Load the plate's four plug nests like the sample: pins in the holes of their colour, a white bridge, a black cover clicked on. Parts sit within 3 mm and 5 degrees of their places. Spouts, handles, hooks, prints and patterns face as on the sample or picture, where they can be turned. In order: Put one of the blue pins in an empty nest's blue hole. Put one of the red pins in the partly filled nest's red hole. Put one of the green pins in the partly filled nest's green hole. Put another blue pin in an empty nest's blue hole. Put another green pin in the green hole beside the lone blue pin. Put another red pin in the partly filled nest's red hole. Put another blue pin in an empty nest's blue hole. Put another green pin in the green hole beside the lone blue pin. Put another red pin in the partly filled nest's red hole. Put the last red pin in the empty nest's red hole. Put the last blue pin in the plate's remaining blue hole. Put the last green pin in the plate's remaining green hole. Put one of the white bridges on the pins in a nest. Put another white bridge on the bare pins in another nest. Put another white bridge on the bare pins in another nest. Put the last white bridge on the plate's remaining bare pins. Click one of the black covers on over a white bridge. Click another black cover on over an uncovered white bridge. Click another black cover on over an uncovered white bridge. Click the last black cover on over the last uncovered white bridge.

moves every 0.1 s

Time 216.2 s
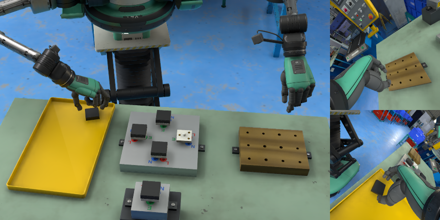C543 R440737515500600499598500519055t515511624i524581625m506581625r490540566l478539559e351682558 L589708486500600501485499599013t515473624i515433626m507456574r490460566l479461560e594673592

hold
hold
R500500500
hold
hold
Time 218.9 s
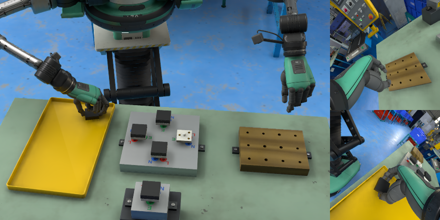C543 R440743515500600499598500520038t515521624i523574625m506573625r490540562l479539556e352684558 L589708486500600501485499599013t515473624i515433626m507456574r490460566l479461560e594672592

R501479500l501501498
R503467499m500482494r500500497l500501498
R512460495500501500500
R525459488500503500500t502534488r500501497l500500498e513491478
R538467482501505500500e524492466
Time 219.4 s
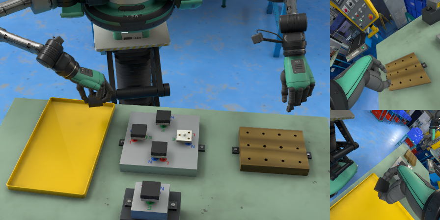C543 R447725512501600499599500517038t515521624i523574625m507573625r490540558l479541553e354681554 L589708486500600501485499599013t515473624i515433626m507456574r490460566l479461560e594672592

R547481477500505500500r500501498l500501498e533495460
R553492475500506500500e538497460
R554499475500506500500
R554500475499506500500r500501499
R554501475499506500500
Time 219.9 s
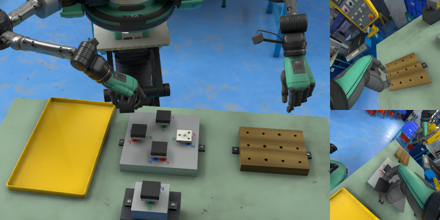C543 R473722499500600500600500507038t515521624i523573625m507574625r490541557l478542552e374679535 L589708486500600501485499599013t515473624i515433626m507456574r490460566l479461560e594672592

R555501475499506500500e547497474
R555501474499506499500r499501499l500500499e550496477
R554500474499507499500e552496481
R554500474499507500500e554498486
R551503475498506500500e554499490
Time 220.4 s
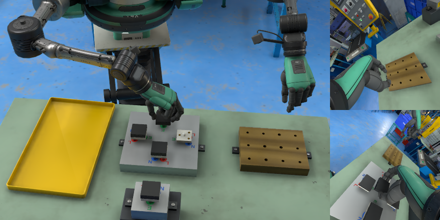C543 R501722486500600501600500496038t515521624i523573625m507574625r490542556l478542551e400678523 L589708486500600501485499599013t515473624i515433626m507456574r490460566l479461560e594672592

R547507478498505499500e551502494
R535511483499504499500e539504498
R521513489
R508512495499501500500
R501507498
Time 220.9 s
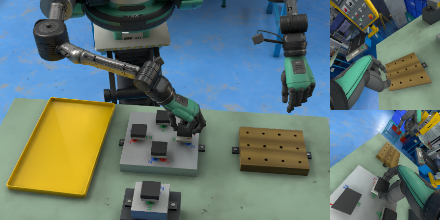C543 R514727480500600500600500491038t515521624i523573625m507574625r490542556l478542551e418679522 L589708486500600501485499599013t515473624i515433626m507456574r490460566l479461560e594672592

hold
hold
hold
hold
R500501501500501499500
R500502501
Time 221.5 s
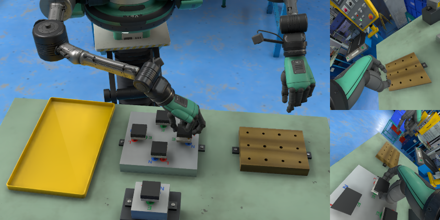C543 R514728480501600500600499491038t515521624i523573625m507574625r490542556l478542551e418680522 L589708486500600501485499599013t515473624i515433626m507456574r490460566l479461560e594672592

R500504501500501500500
R500505500
R500506501
R500506500
R500506500
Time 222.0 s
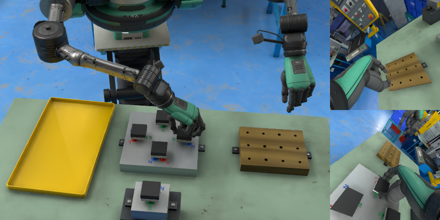C543 R514730480500600500599500490038t515521624i523573625m507574625r490542556l478542551e417681522 L589708486500600501485499599013t515473624i515433626m507456574r490460566l479461560e594672592

R500506500
R499507501
R499509500
R499511500
R499513500
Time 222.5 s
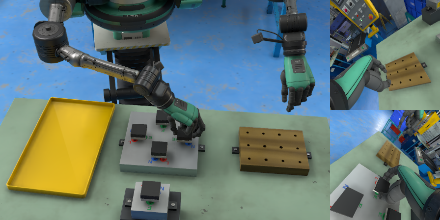C543 R514731480501600499599499490038t514520624i523573625m507573625r490542556l478542551e417682522 L589708487500600500485500599013t515473624i515433626m507456574r490460566l479461560e594672592

R499515500t505535488i499482496r500501500
R499517500
R499519500
hold
hold
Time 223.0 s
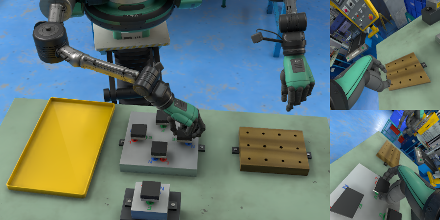C543 R514731480502600499599498490038t514520624i524572625m507573624r490543556l478542551e418682522 L588708487500600500485500599013t515473624i515433626m507456574r490460566l479461560e594672592

hold
R499509500t503531491i498485497m499485496
R499501500t501513498i499494499m499494499
R499500500t500499500i500499500m500499500
R499500500t500499500i500501500m500501500
Rt500499500i500502500m500502500
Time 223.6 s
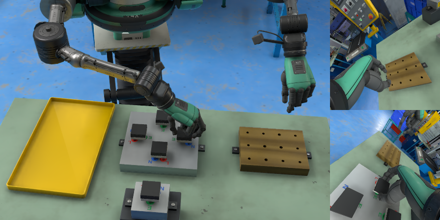C543 R514731480500600500600500490042t514517624i524573625m507574625r490543556l478542551e418682522 L589709486500600501485499599013t515473624i515433626m507456574r490460566l479461560e594672592

R499498500t500499500i500503500m500502500
R499493500t500496500i500504500m500504500
R500486500t501491500i500510500m500510500r500499502l500499501
R498476500t501493500i500508500m500509500r500498506l501498505e496486500
R494467500500501500500m500505500r500498504l501499504e493481500
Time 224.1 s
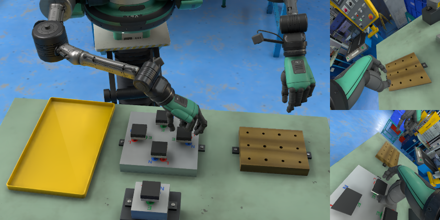C543 R514726480501600500600499490058t515510624i524583625m507583625r490542558l478540552e417679522 L589708486500600501485499599013t515473624i515433626m507456574r490460566l479461560e594672592

R480463500r500498507l501499506
R468463500500501500500r500499505
R455472499500502500500l500499504
R449480500501503500500r500500502l500500502
R445487500e453495510
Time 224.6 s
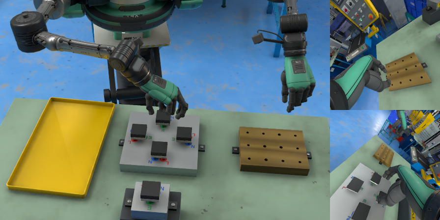C543 R497710480501600499599499487060t515509624i524584625m507584625r490540565l478539559e401673523 L589708486500600501485499599013t515473624i515433626m507456574r490460566l479461560e594672592

R445489499501502501500
R445490499501502501500
R445490500501502500500
R445490500501502500500
R445490499500502501500e465498520
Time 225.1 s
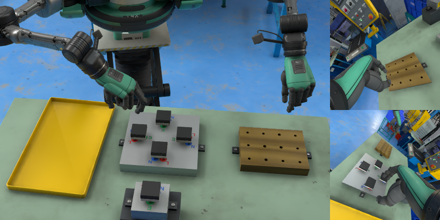C543 R469705480501600500599499483060t515509624i524584625m507584625r490540566l478539559e379673531 L589708486500600501485499599013t515473624i515433626m507456574r490460566l479461560e594672592

R449491499500502501500e469497520
R456491499501502501500e475498518
R468495500e483500513
R480496500501501500500
R491499500
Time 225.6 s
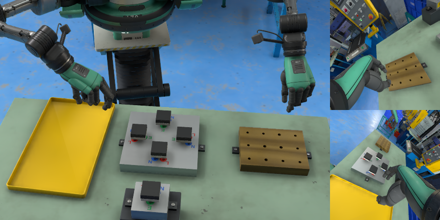C543 R449701480500600500598500480060t515509624i524584625m507584625r490540566l478539559e368672539 L589708486500600501485499599013t515473624i515433626m507456574r490460566l479461560e594672592

hold
hold
hold
hold
hold
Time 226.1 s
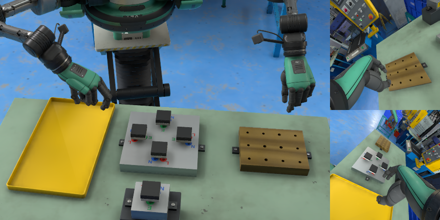C543 R448701480500600500598500480060t515509624i524584625m507584625r490540566l478539559e368672539 L589708486500600501485499599013t515473624i515433626m507456574r490460566l479461560e594672592

hold
hold
hold
hold
hold
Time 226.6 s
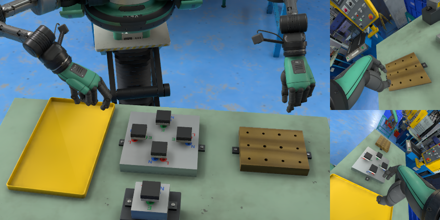C543 R448701480500600500598500480060t515509624i524584625m507584625r490540566l478539559e368672539 L589708486500600501485499599013t515473624i515433626m507456574r490460566l479461560e594672592

done
